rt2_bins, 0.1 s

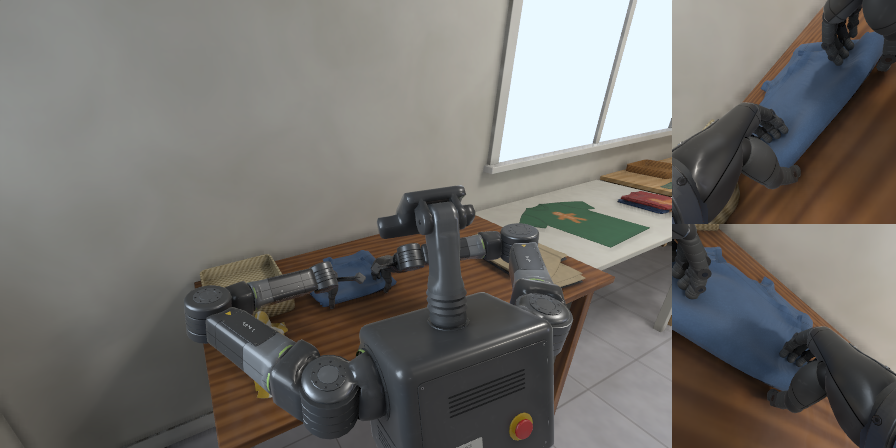R 587 -122 21, 20 1 -98, 98 6 20, 51, tips 15 14 124, 21 80 125, 4 80 125, -13 81 122, -27 83 109. L 577 59 21, 19 -6 -98, -92 33 -20, 51, tips 15 -14 124, 21 -80 125, 4 -80 126, -13 -81 122, -28 -83 109. Base. Camera -303 322 701, 86 -28 -41, -33 -94 -5

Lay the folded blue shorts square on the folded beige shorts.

0 129 128 128 128 127 128 124 128 131 129 128 126 128 128 126 128 128 126 128 128 126 128 129 128 128 127 127 128 125 128 126 128 128 131 127 128 129 128 128 130 128 127 129 128 128 128 128
